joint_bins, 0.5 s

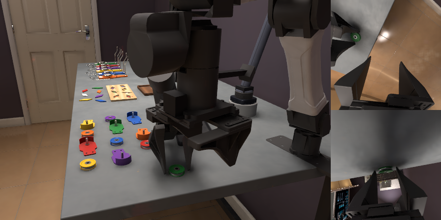R joints 54 58 52 25 72 -17, 400 235 13, 14 72 -68, -98 20 1, 52. L joints -11 28 70 83 89 -2, 399 363 121, -2 -2 -100, -15 99 -2, 75. Camera 637 665 323, -41 -85 -34, -90 44 0

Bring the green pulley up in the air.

128 128 130 123 129 128 86 128 128 128 128 128 128 255
